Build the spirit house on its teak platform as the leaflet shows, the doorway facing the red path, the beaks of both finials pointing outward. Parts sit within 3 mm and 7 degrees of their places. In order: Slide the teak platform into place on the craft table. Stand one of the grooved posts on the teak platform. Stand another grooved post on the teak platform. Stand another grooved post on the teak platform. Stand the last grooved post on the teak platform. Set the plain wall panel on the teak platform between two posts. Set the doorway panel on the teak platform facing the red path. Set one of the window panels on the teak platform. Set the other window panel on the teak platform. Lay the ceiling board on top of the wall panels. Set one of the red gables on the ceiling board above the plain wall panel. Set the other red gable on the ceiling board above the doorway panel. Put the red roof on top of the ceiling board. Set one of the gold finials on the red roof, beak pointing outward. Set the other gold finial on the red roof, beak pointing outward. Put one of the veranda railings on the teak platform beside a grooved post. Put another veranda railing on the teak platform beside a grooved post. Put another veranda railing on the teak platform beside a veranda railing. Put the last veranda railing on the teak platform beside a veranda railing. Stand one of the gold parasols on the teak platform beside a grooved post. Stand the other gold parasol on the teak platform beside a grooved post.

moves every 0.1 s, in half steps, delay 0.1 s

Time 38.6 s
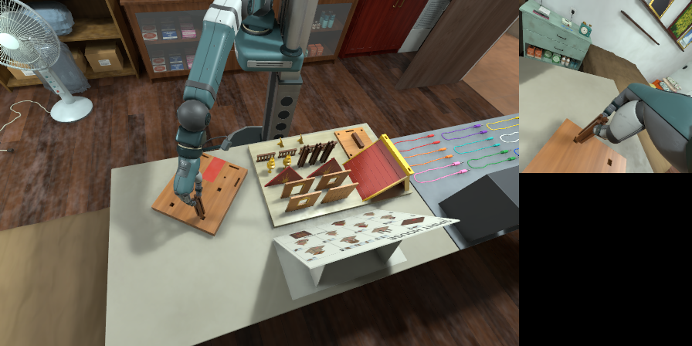C557 R467660327511599494461498408005t515532624i516560625m507545563e489578439

hold
R499500502
hold
Rt503514496
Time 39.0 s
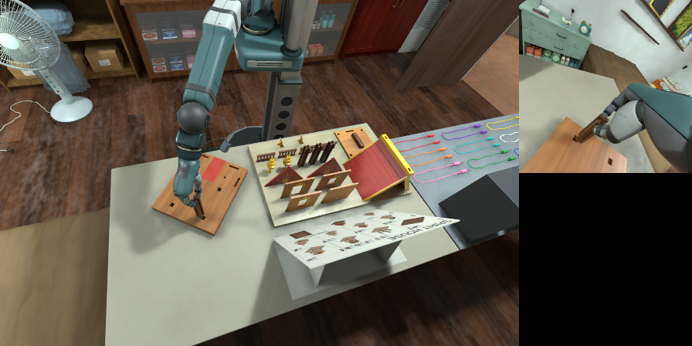C557 R467660327511599494461498408005t515532624i516560625m507545563e489578439

hold
hold
R506498499
R509498497
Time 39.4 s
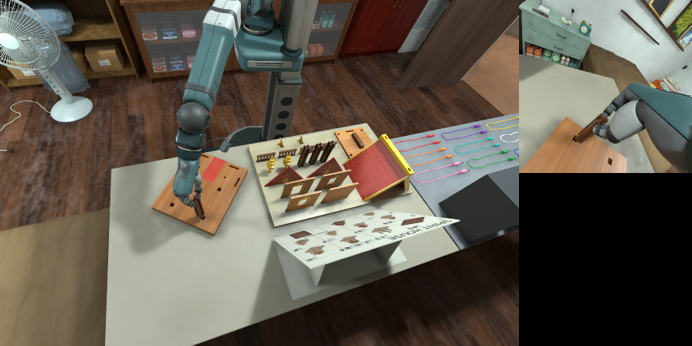C557 R468660327511599493461498408005t517532624i516560625m507545563e489578439

R508500498
R503500499
hold
hold
hold
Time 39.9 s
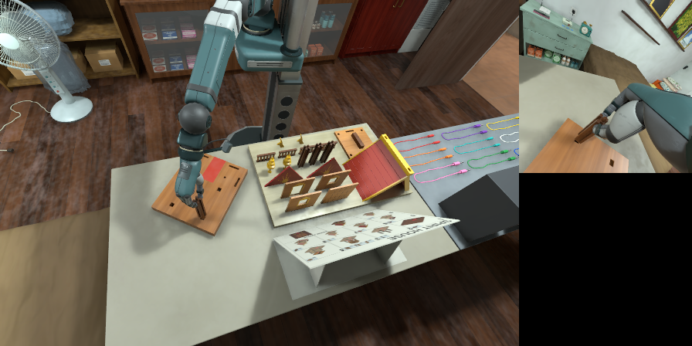C557 R468660326511599493461498408005t517532624i516560625m507545563e489579439

R502504501499498502500
R502510501
R500512500499498502500
R500512500499498502500
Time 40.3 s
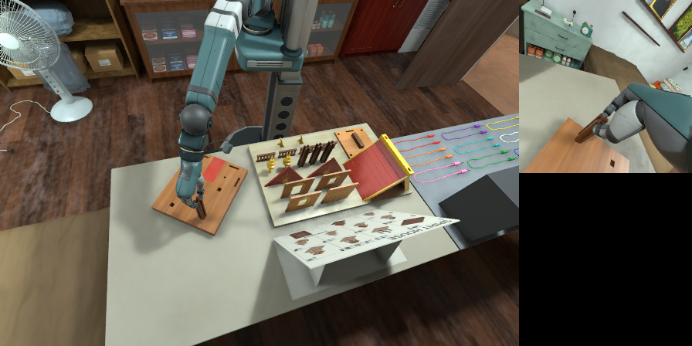C557 R468662326510599493463497407005t517532624i516560625m507545563e490579438

R499514502
R499516502
R497512501
hold
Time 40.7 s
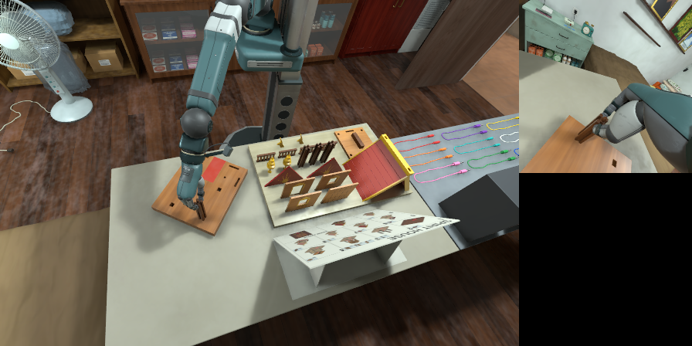C557 R468665326509599493463497407005t517532624i516560625m507545563e489581438

Rt500513496
R500502500
hold
hold
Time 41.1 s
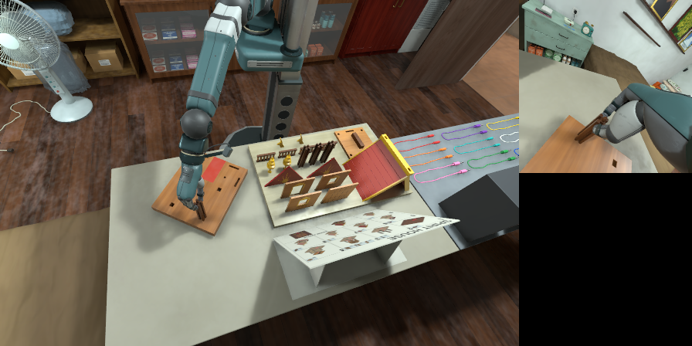C557 R468665326509599493463497407005t516532624i516560625m507545563e489581438

Rt501510497i502490497
Rt500503499i500497499
Rt500499500i500501500
Rt500497500i499503500
Rt500495500i500505500
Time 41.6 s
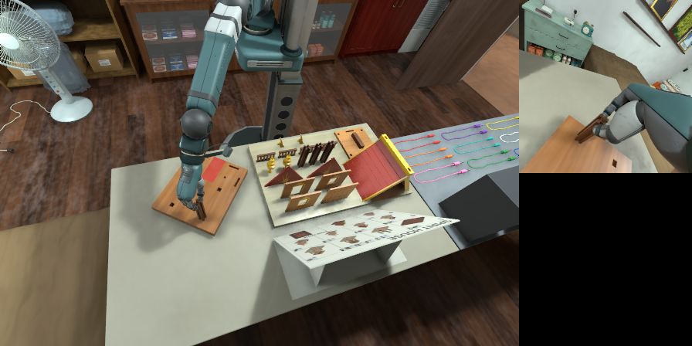C557 R468665326510599493463497407008t516530624i516561626m507545563e489581438

Rt500489500i500512500m500499505
Rt499492500m500499504
Ri500506500m500499508
Rm500500506
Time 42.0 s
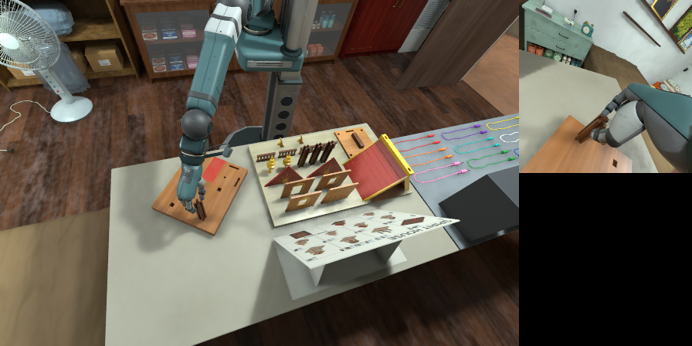C557 R468665326510599493463497407022t516521624i515573626m507544568e489581438

Rm500500506
R500496500
R500480500
R499462502t500501500
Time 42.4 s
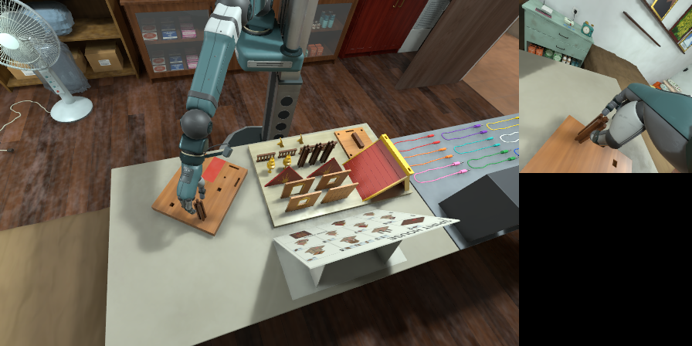C557 R468663326509599493463497407023t515521624i515572626m507544573e489580438

R501452503
R506454506m500500501
R532464521500496500500
R557474540502492501500
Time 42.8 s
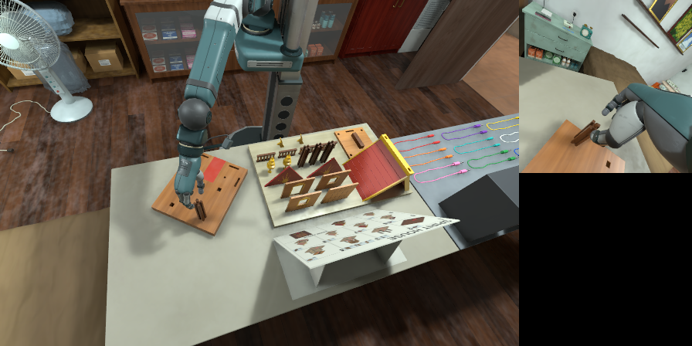C557 R471654328510599493464497407022t515521624i515572626m507544574e491571441

R578486556503490499500
R586496562501490498500
R589500561501488498500
R591500563503488499500
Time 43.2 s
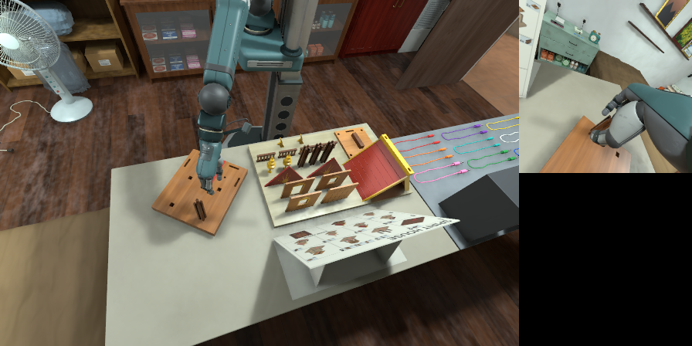C557 R486653339510599494470497405022t515522624i515572626m507544574e498556448

R592500564503486499500
R592500561503486499500
R592500561503486499500
R592500561501486498500
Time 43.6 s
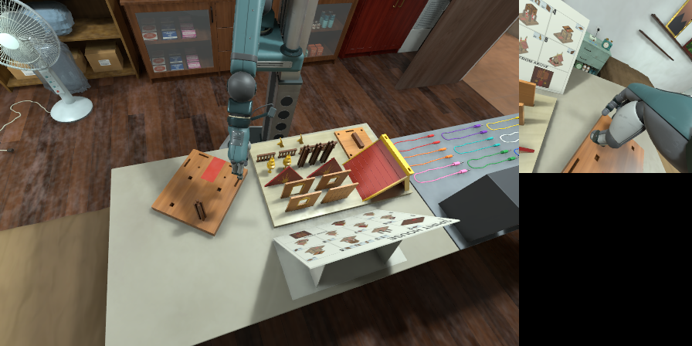C557 R508653355511599496482498402022t515522624i515572626m507544574e506546455

R592500564501484498500
R592500564503484499500
R592500561503484499500
R592500561503482499500
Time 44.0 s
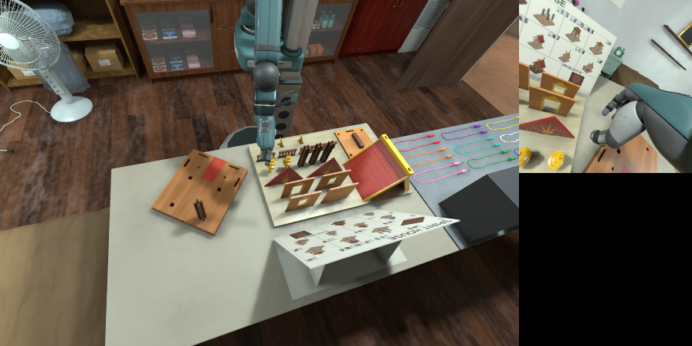C557 R525652367512599498492499400022t515522624i515572626m507544574e514540461

R587500560503482499500
R580500553501484498500
R563502542501488498500
R543500529501492498500
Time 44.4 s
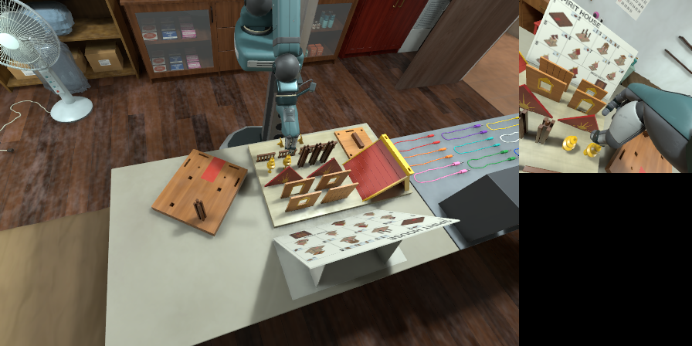C557 R542653379512599500505499400022t515522624i515572626m507544574e519536467

R523500515
R511500505500498500500
hold
hold
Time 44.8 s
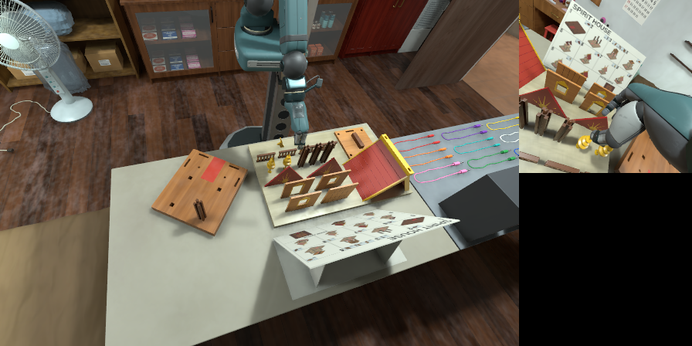C557 R547653382512599500508499400022t515522624i515572626m507544574e521536467

hold
hold
B503500505
B511500519
B520501537
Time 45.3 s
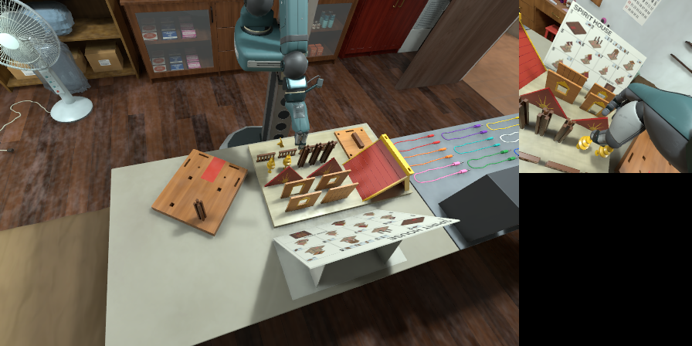C557 R549653382512599501510500401022t515522624i515572626m507544574e520536467

R499500502 B527501549
B529501550
B526501544
B518500530
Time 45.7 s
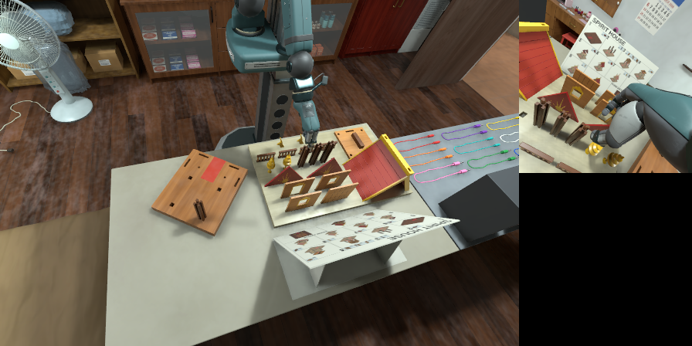C557 R557653386512599503525500403022t515522624i515572626m507544574e516536465

B507500512
R500500500
hold
hold
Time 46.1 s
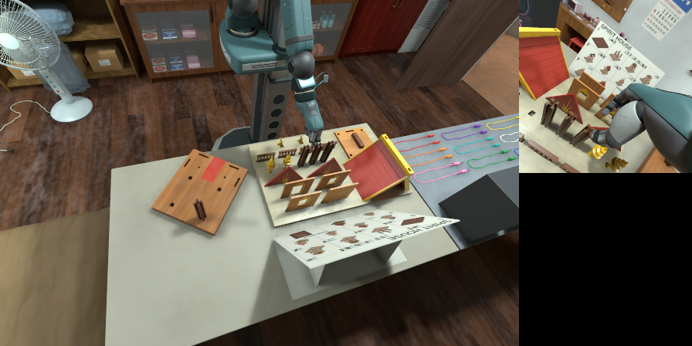C557 R558653386512599503527500404022t515522624i515572626m507544574e516536465

hold
R499520502 B500500500
R501542503502498501500
R502548501
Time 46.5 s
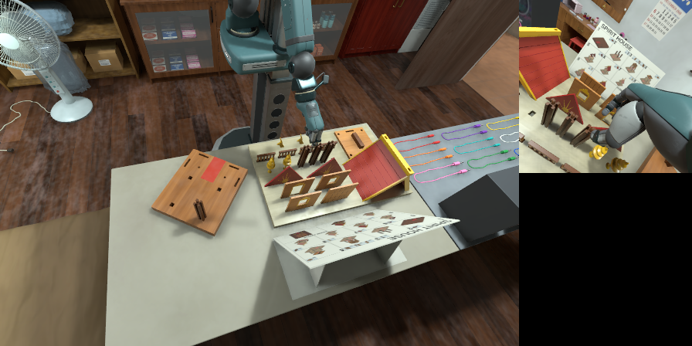C557 R558657386511599503527500404022t515522624i515572626m507544574e517538462

R500542500
R500536500
R499530502
R500520500
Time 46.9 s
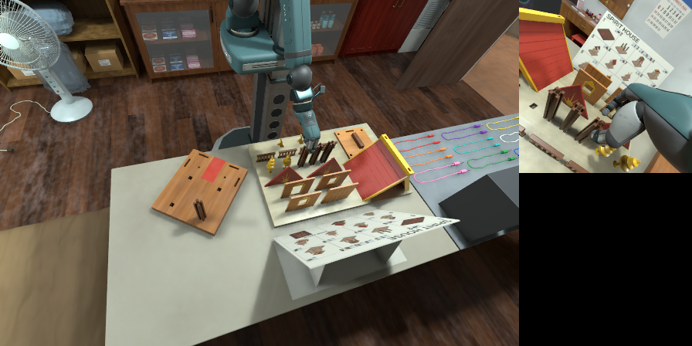C557 R558665386511599504528500404022t515522624i515572626m507544574e519542458

R500508500
hold
R499500502
R499500502500500500500
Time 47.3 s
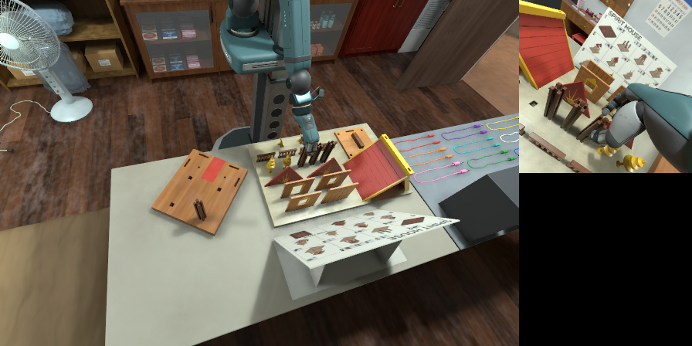C557 R558667386511599504528500404022t515522624i515572626m507544574e519543457

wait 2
R498498499t500504500i500494500
R496498499
Rt500504500i500494500
Rt500504500i500494500
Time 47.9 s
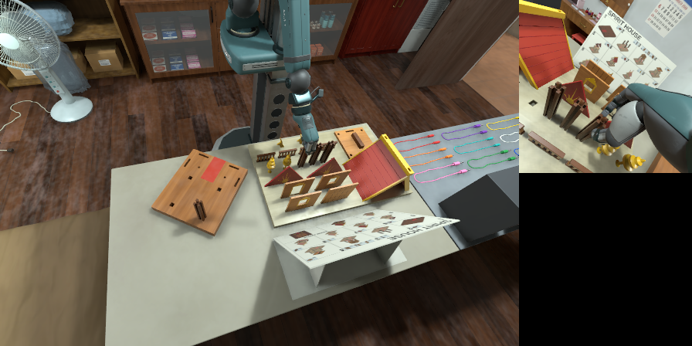C557 R557667386511599503527500404015t516526624i516566626m507544574e519543457

Ri500494500
Rt499504500i500494500
R500500500t499504500i500494500
Rt500504500i501494500
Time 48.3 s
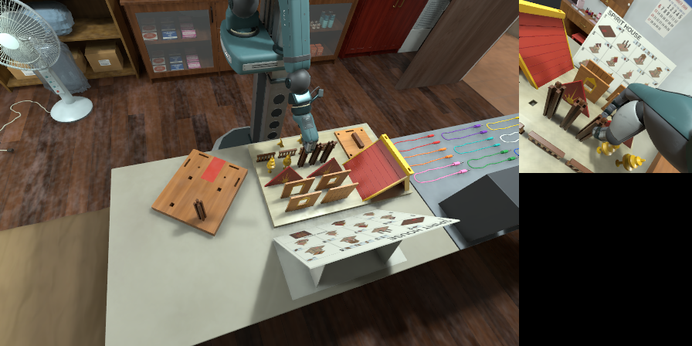C557 R558667386511599503527500404008t515529624i515560626m507544574e519543457

Rt500501500i500496499
R500498500t501506498i501493497m500500498
R500482500t501511497i502489496m500500497
R500460500t501514496i502488495
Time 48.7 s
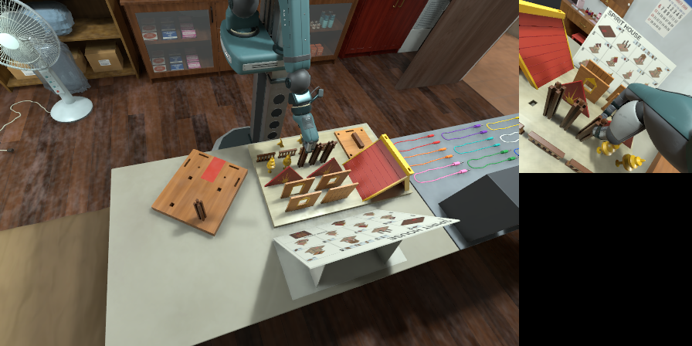C557 R558664386511599504527500404007t515529624i516558625m507544572e519542458

R499440502t501514496i502487495m500500497
R499424502m500500497
R495408497500502500500t501509498i501492498m500500497
R488398489500504500500t501506499i501494499m500500497
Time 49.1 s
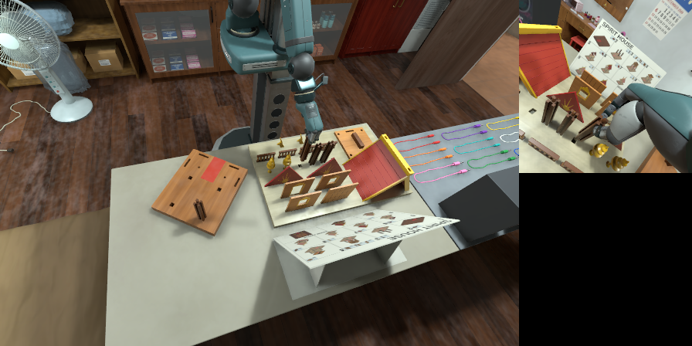C557 R557649386511599503527500404006t515530624i516558625m507544569e514534467

R468410472500508500500m500500497
R447430453500514500500m500500497
R429454436500518500500m500500497
R421472428500518500500
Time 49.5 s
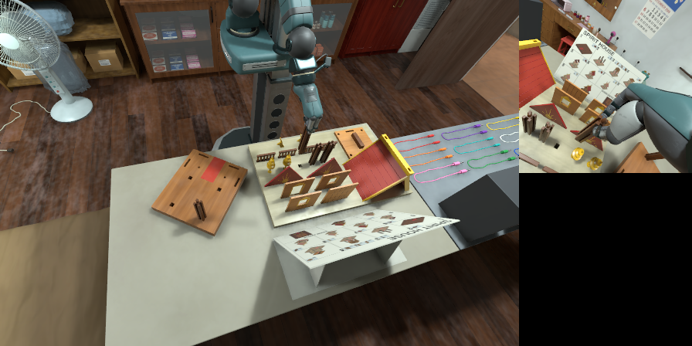C557 R547633376512599502518500402007t515529624i516558626m507544566e508530471

R417484426500518500500t501508498m500501498
R416490427499518502500
R427516440497514501500t501509498i501492497
R446540455498510499500t501508498i501493497m500500499
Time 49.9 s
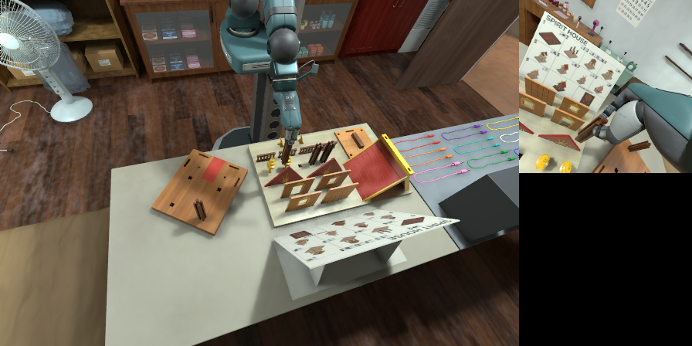C557 R530632361512599500505500400007t515530624i516558626m507545564e504534463

R471550476500506500500t501509498i501491497
R488544492t501508498i501493498
R494524501t501507498i501494498
hold
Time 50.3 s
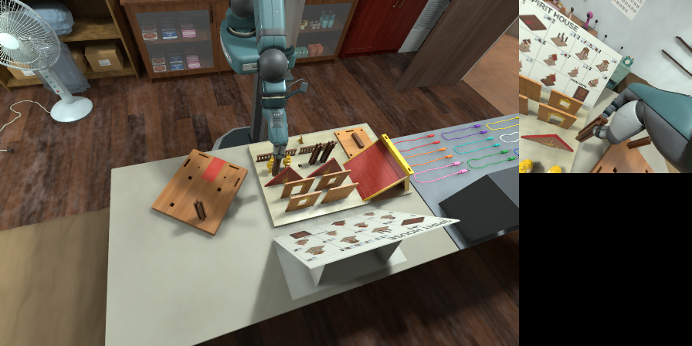C557 R527641358512599500502500400007t515530624i516559626m507545563e504538458

R499500502m500500501
hold
B500500499
B502500491
B505500477
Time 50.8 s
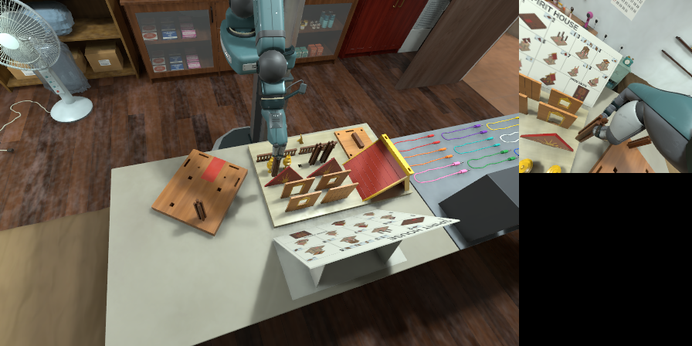C557 R525641358511599500501500400007t515530624i516559625m507545564e503538458

R496500499 B508500461
B510500448
B512499438
R499498502 B514499432
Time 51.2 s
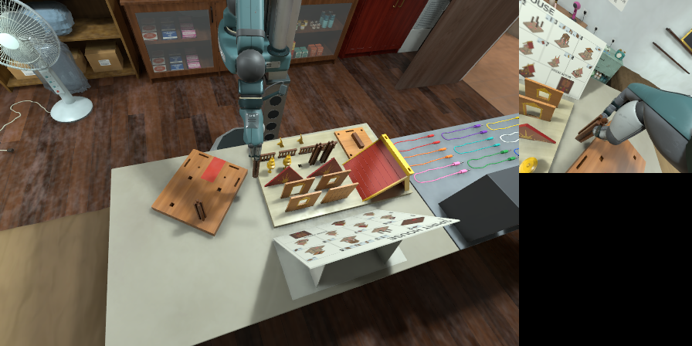C557 R502641356511599499489500401007t515530624i516559625m507545564e490538458

B515499431
B514499434
B512499439
B510499449
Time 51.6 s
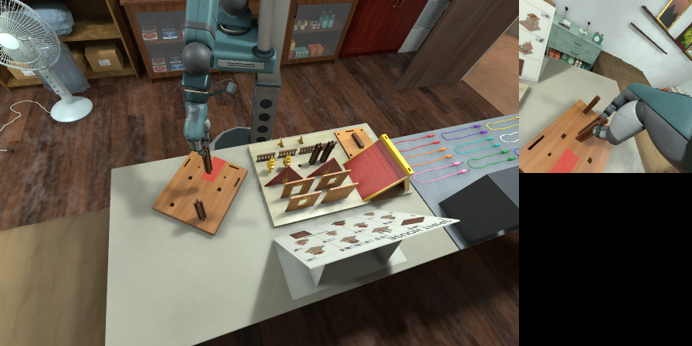C557 R459641361511599496467500406007t515530624i516559625m507545564e473538462

B508500462
R503500499 B505500478
hold
R503500499
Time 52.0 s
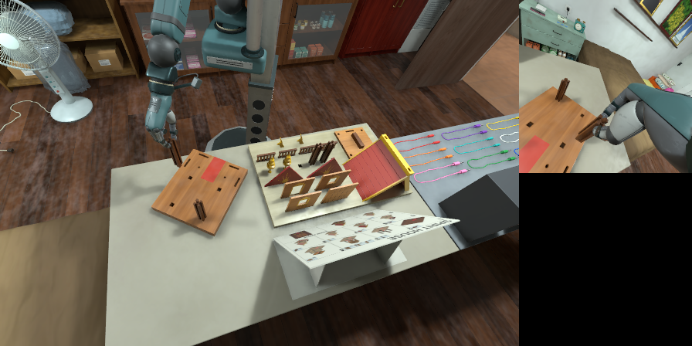C557 R445641364511599495460500408007t515530624i516559625m507545564e466538464

hold
hold
hold
hold
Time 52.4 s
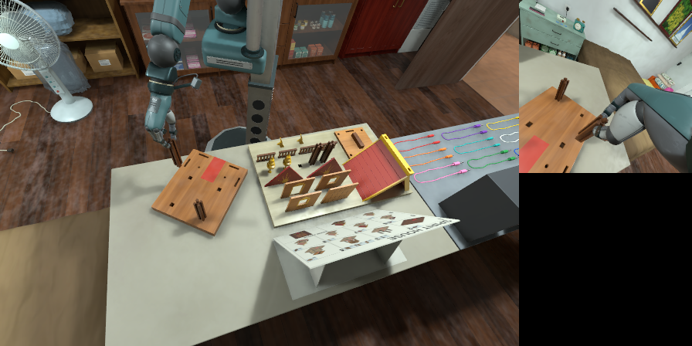C557 R445641364511599495460500408007t515530624i516559625m507545564e467538464

R497510483
R490522465
R486534445
R482538433
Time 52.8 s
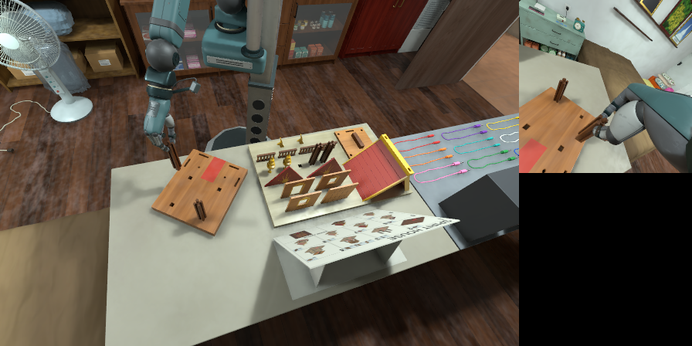C557 R444644359511599495460500408007t515530624i516559625m507545564e465544458

R481542427502498501500t502507498i501493498
R481544427t502509498i501491497
R483540436t502510498i502490497m500500499
R487532448t501511497i502488496
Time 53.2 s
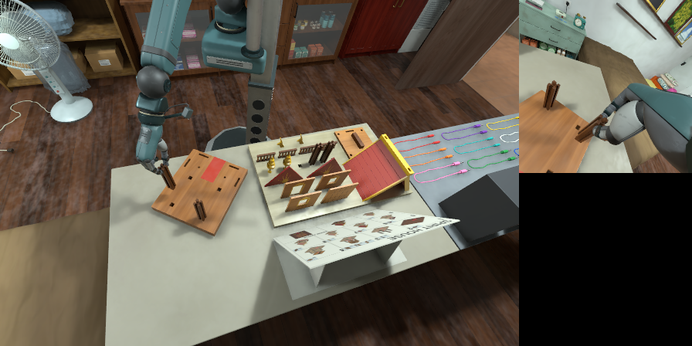C557 R440655342510599497461501408007t516530624i516559625m507545564e462560446

R491526470t501513497i502487496
R496524488t501511497i501489496
R498516499t501510497i501490497
R500506500t501506498i501494498
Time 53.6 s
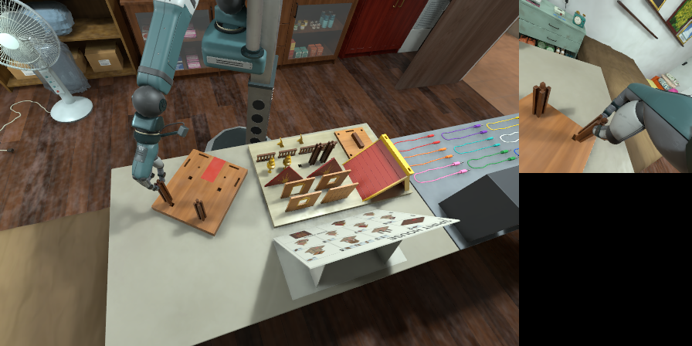C557 R439660337510599497461501408006t516530624i516558625m507545563e461566443

hold
Rm500500501
hold
hold
R506498499499498502500
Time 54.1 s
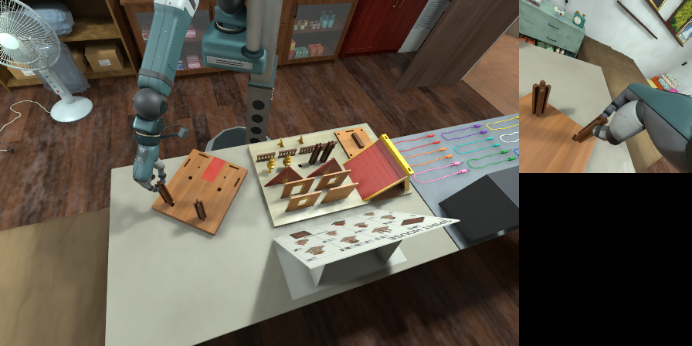C557 R439660337510599496461501408007t516530624i516559625m507545564e461566443

R511498498499496502500
hold
R504500501
hold
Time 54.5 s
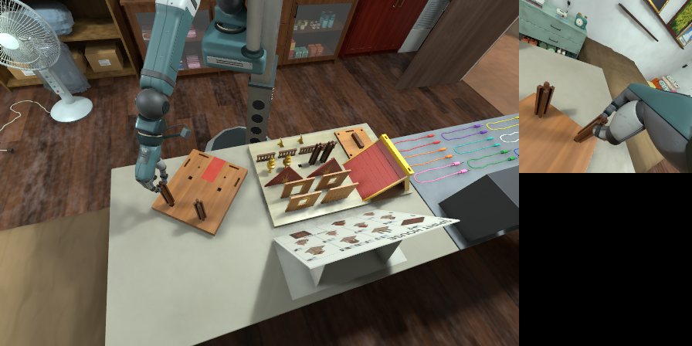C557 R440660337510599496463500407007t516530624i516559625m507545564e462566443

hold
hold
R499504502
R499510502
R500514500
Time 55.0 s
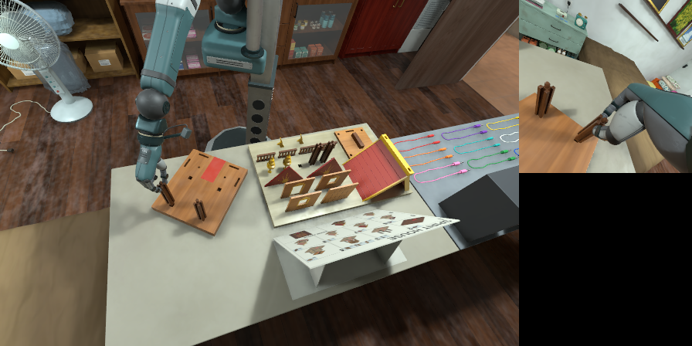C557 R440661337510599496462500407007t516530624i516559625m507545564e462567443

R500514500499498502500
R500514500
R499514502500500500500t500506499
R499510502
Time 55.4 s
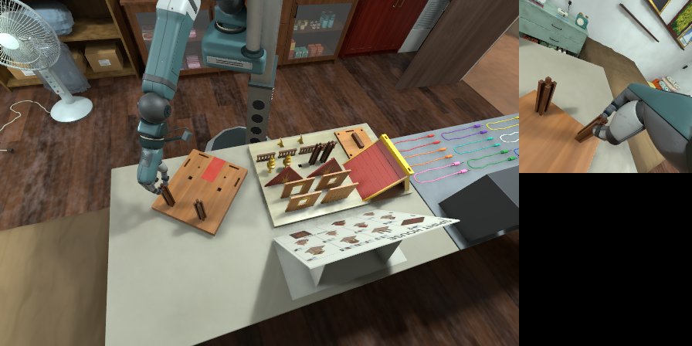C557 R440664337509600496463500407007t516530624i516559625m507545564e462569442

R500506500
hold
Rt500507498i501493498
Rt500509498i501491498
Rt500510497i501490497m500500499
Rt501511497i502488496
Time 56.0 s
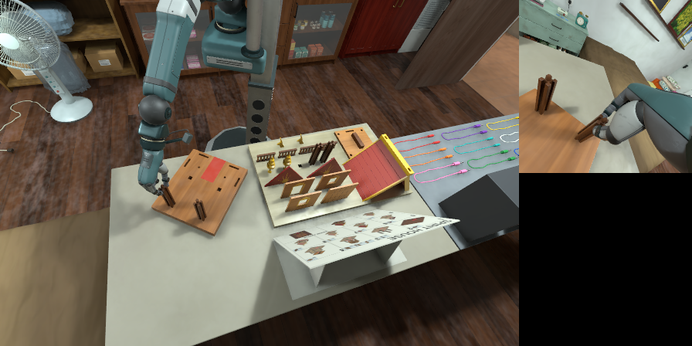C557 R440665337509599496463499407006t515530624i516559626m507545564e461569442

Rt501513496i502487495
Rt501510497i502490496
Rt500503499i500497499
Rt500499500i500501500
Rt500497500i500503500
Rt500495500i499505500
Rt500488500i499515500m500499505
Rt500491500i500513500m500499504
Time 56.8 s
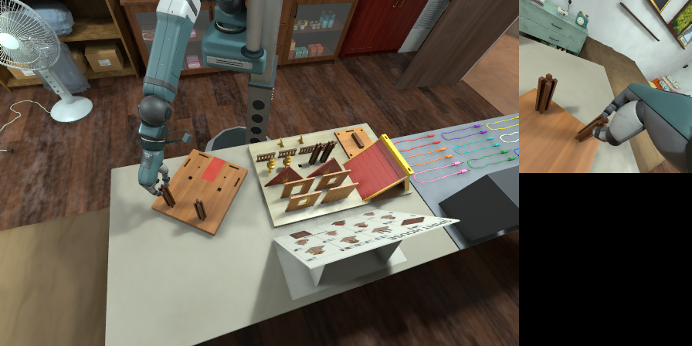C557 R440665337509600496463500407013t515526624i515563625m507545563e461569442

Rt500497500i500508500m500498505
Ri500501500m499500506
Rm499500506
R500496500
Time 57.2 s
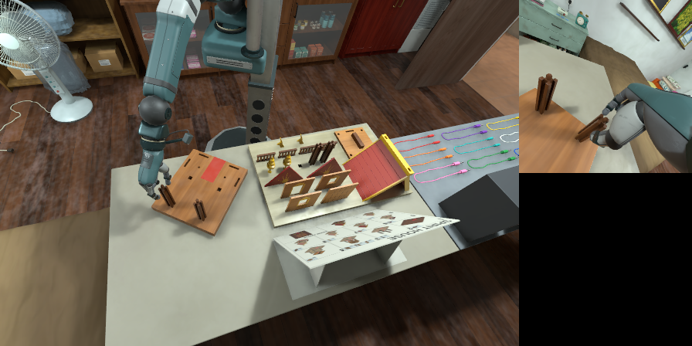C557 R440665337509600496463500407022t515521624i515573626m506543571e461569442

R500484500m500500502
R499470502
R499462502m500500501
R498460506
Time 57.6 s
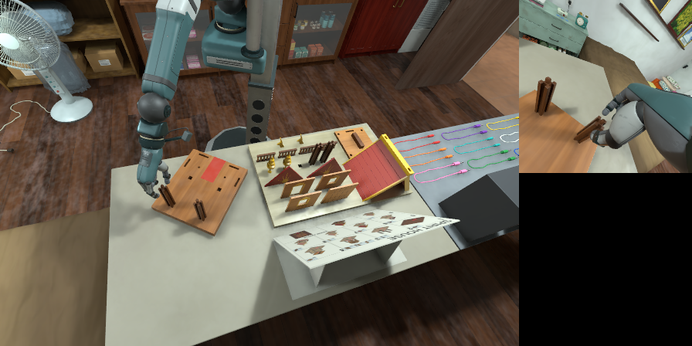C557 R440660337509600496463499407022t516521624i515573626m506543574e462566443

R493472529500504500500
R488480554498506499500
R482484574499508497500
R480486585501510498500
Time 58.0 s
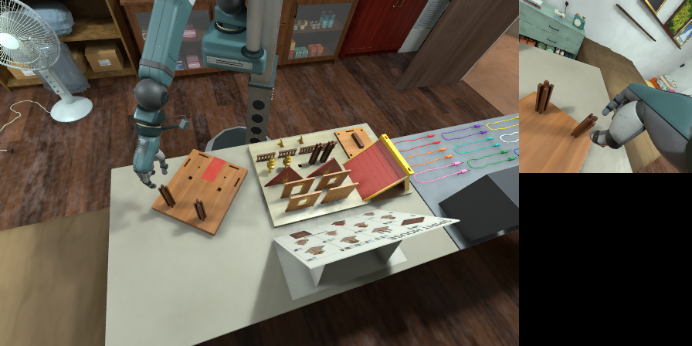C557 R438655348510599495459499409022t516521624i515573626m506543574e461555450

R480488580501510498500
R481490572501508498500
R485492555501506498500
R490494537500504500500
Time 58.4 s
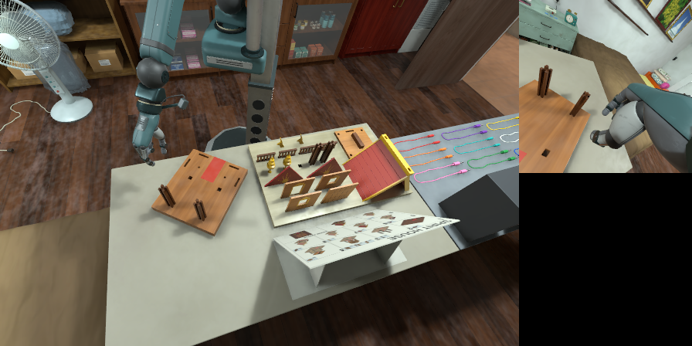C557 R434652363510599494453499412022t516521624i515573626m506543574e461545458

R495498518
hold
hold
hold
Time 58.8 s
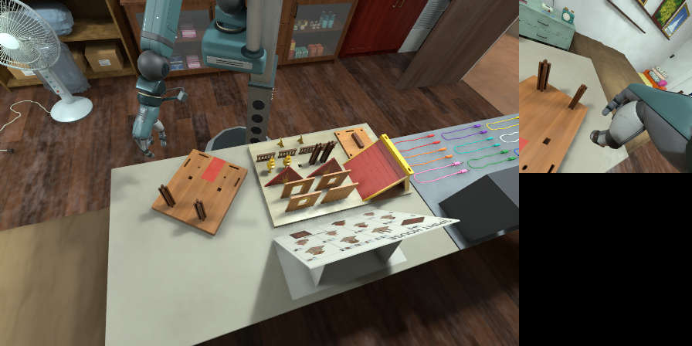C557 R433652365510599494453499412022t516521624i515573626m506543574e461544460

hold
B498500505
B495500515
B492500528
B489500539
